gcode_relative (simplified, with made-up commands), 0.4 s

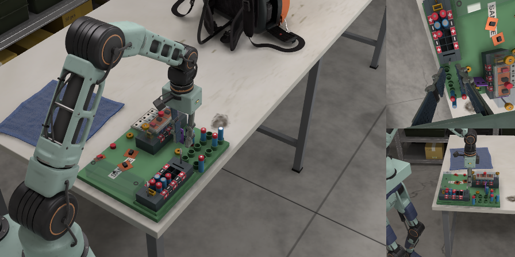R 496 206 1014, 0 -1 -100, -43 90 -1, 28. Base. Camera -101 -791 2066, 40 64 -66, 84 -54 0

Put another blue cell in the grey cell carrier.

G91 G1 X66.9 Y39.9 Z-22.9
